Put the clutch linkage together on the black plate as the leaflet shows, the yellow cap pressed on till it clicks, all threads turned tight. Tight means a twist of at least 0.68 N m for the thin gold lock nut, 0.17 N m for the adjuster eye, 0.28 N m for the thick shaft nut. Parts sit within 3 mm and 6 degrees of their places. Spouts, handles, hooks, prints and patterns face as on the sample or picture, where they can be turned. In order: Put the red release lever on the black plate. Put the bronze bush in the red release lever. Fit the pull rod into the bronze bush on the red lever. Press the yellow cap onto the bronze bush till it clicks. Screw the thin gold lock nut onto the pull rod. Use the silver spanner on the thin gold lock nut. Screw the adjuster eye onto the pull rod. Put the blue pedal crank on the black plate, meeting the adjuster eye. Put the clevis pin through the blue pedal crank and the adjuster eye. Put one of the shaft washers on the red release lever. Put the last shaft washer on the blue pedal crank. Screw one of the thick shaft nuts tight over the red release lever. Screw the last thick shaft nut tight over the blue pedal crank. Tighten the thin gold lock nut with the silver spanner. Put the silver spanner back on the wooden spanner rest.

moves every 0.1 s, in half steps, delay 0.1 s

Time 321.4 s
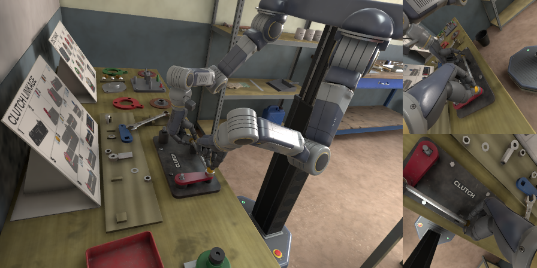C531 R508622439564573523432568473010t515527625i516558625m507545563r490542556l478541551e526584503 L526615398499600502535502406000t515459623i524445626m506447622r490459560l478459554e595596397

Rt500498500i500503500
hold
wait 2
R500500500t500501500i499503500m500498503r500500503l500500503
Ri499504501m500499503r500499503l500499503
R500500500497500508500t500502500m500499507r500498507l501498506
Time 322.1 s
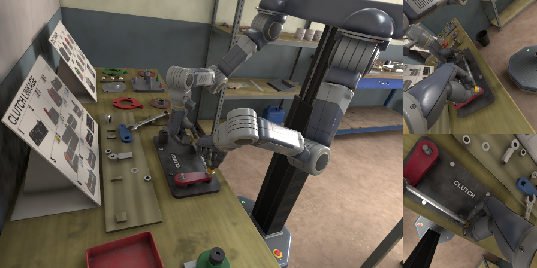C531 R508622439564573524432568474013t515525625i515563625m507544564r490542557l478541552e526584503 L526615398499600502535502406000t515459623i524445626m506447622r490459560l478459554e595596397

R503498501492500518500m500500504r500500504l500499503
R505496502489500531500i500501500r500499503l501498503
R508496503485500543500m500500502r500500502l501499503e530530542
R509496505482500551500r500500502
R510496504480500551500m500500502r500500502
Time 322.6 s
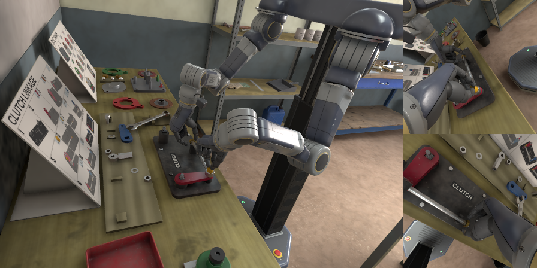C531 R508622439541590515416544468013t515527625i515566626m507544570r490540563l479539558e533591512 L526615398499600502535502406000t515459623i524445626m506447622r490459560l478459554e595596398

R510498503480500551500m500500502r500500502
R510498503483500553500m499500502
R510500504483502553500m499500502l500500501
R509502505480502551500m500500502
R508502503480500551500m500500502
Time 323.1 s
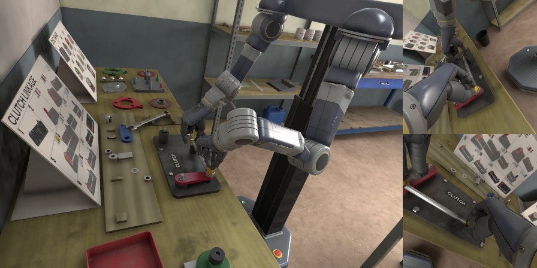C531 R509622439494600497407493465013t515527625i515566626m506543572r490541565l479539559e556601524 L526615398499600502535502406000t515459623i524445626m506447622r490459560l478459554e595596398

R508502503483500553500
R508502503485502547500
R505504502487500538500
R503506503492500527500
hold
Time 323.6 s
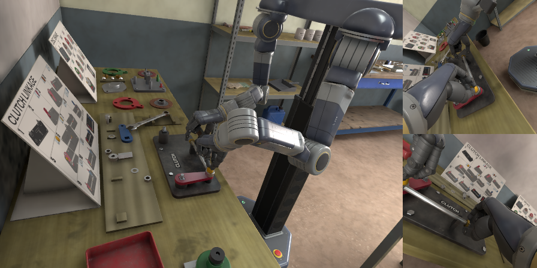C531 R510621439455587482418452470013t515527625i515567626m506543574r490541566l479539560e589600527 L526615398498600502535502406000t515459623i524445626m506447622r490459560l478459554e595596397

hold
R498502501500500500500
hold
hold
R501502502495500515500t500506500i500494500
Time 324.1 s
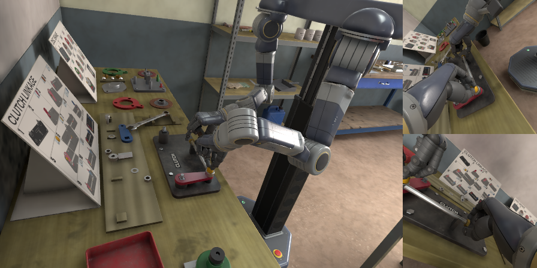C531 R510621439452586481420448470013t515527625i515567626m506543574r490541566l479539560e590600528 L526615398499600502535502406000t515459623i524445626m506447622r490459560l478459554e595596398

R503502501490500528500
Rt500501500
R500502500498500505500i501494500
Rt501506499i501495499
Rt501515496i502489496m500500498r500500498l500501498
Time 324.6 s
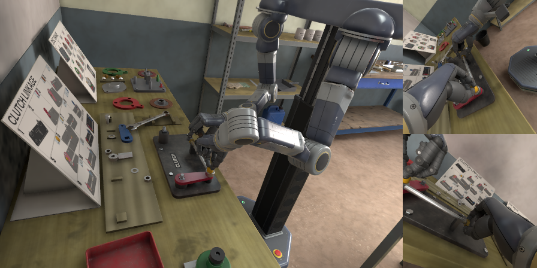C531 R510622439442578477427437473009t515528625i516560626m506543574r490541566l479539560e594599529 L526615398499600502535502406000t515459623i524445626m506447622r490459560l478459554e595596397

R500500500500500500500t502522493i503483493m500500497r500500497l501500497
R497500499501500497500t502523492i503481492
R496498500505500487500m500500497r500500497l501501497e497502488
R493496499510500472500m500500497r500500497l501501497
R490494497512500467500m500500497
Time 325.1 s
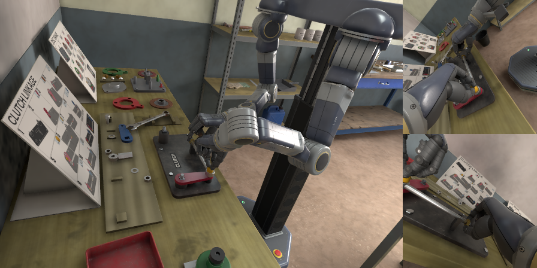C531 R510622440447583480422444471005t515531624i516559625m506544570r490541562l479539556e592599527 L526615398498600502535502406000t515459623i524445626m506447622r490459560l478459554e595596397

R491494495512500465500m500500497r500500497l500500498
R492496497513500464500
R495500498513498464500t503523492m500500497r500501497l500500498
R495502498515498462500
R495500498515500462500i503484494m500500497r500501498l500501498
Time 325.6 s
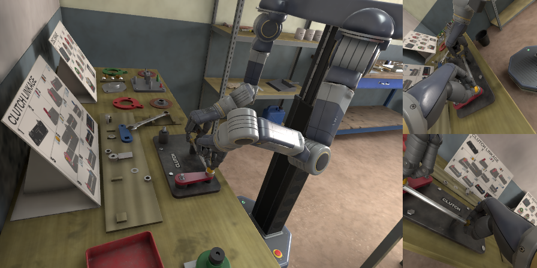C531 R509622439477597490409475466006t515530625i516558624m506544566r490541558l479540553e558601526 L526615398499600502535502406000t515459623i524445626m506447622r490459560l478459554e595596397

R494498496513500464500
R494498496513500464500
R495500498513498462500m500501498r499501499l500501499
R494500496513498462500
R494500496513500464500
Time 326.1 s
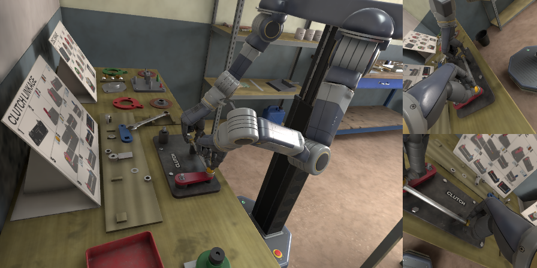C531 R509622439510599503407511465007t515530625i517558625m506544563r490542556l478541551e539595519 L526615398499600502535502406000t515459623i524445626m506447622r490459560l478459554e595596397

R497500497513500464500
R497502497513500462500
R494502496513500462500
R494502496513500464500
R495504498513500464500
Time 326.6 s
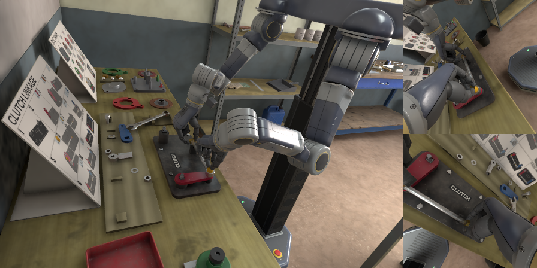C531 R508622439543589516417545469007t515530625i516558625m506545563r489542556l478542551e528588510 L526615398499600502535502406000t515459623i524445626m506447622r490459560l478459554e595596398

R497504497513500464500
R497502497512498467500
R497500497506500478500e481478484
R499500498
hold
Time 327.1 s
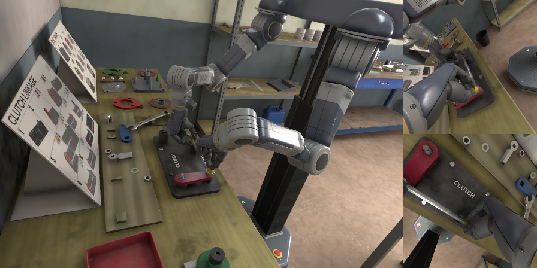C531 R508622439564573524432568474007t515530625i516558625m506545563r489542556l478542551e523582504 L526615398499600502535502406000t515459623i524445626m506447622r490459560l478459554e595596398

Rt503524492r500501500
Rt502518495i501488496
Rt501506499i501496499r500501500
Rt500499500i500501500r500499500
Rt500498500i500502500r500499500
Rt500497500i500503500
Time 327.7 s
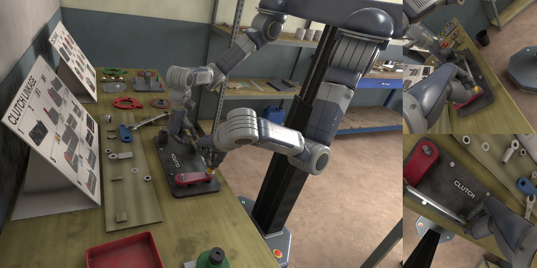C531 R508622438564573523432568474010t515528625i516561625m506545563r490542556l478541551e523582504 L526615398499600502535502406000t515459623i524445626m506447622r490459560l478459554e595596398

Rt500496500i500503500
Rt500498499i500505500m500499505r500499504l501498502
Ri499504500m500499504l501498505
Rt500501499m500499508r500499507
Rt500501500r500499505
